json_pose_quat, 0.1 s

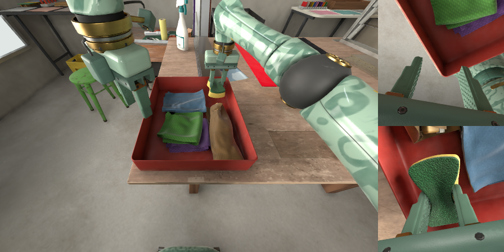R 722 -112 74, -1 0 -100, 0 100 0, 32. L 467 113 182, 1 0 -100, -65 -76 -1, 52. Base. Head 0 50. Camera 250 0 369, 64 0 -77, 0 -100 0
{"right": {"position": [0.722, -0.112, 0.074], "rotation": [0.003, 0.001, -1.000, 0.001], "gripper": 0.032}, "left": {"position": [0.467, 0.113, 0.182], "rotation": [0.002, -0.939, 0.344, -0.004], "gripper": 0.052}, "base": [0.000, 0.000, 0.000], "head": [0.002, 0.873]}

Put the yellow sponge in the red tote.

{"right": {"position": [0.720, -0.113, 0.062], "rotation": [0.003, 0.000, -1.000, 0.001], "gripper": 0.029}}
